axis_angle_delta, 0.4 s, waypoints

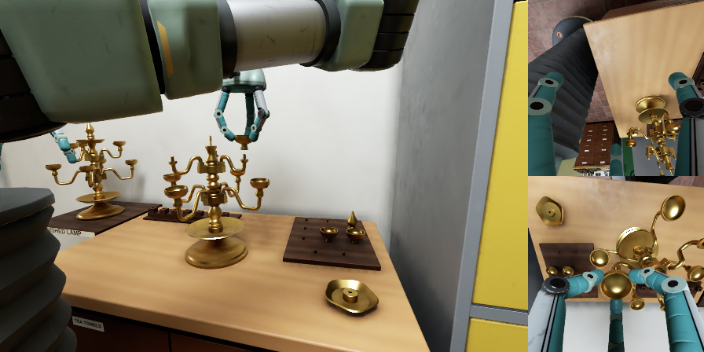R 414 -366 1191, 2 3 -100, 69 72 4, 38, tips 0 -26 146, 24 14 146, -23 14 145. L 429 73 1153, -14 -28 -95, 99 4 -15, 142, tips 0 82 147, 71 -41 147, -71 -41 147. Base. Camera -133 -395 1198, 98 -2 -18, -3 -100 -2

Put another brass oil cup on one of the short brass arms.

right position: 0.0 0.0 -1.8; rotation: -0.61 0.79 -0.05 0.6; gripper: 2.3; thumb: 0.0 1.0 -0.4; index: -1.2 -0.8 -0.5; middle: 1.2 -0.7 -0.5
left position: 0.0 0.1 0.0; rotation: -0.88 -0.27 -0.39 0.2
base: 0.0 0.0 0.0
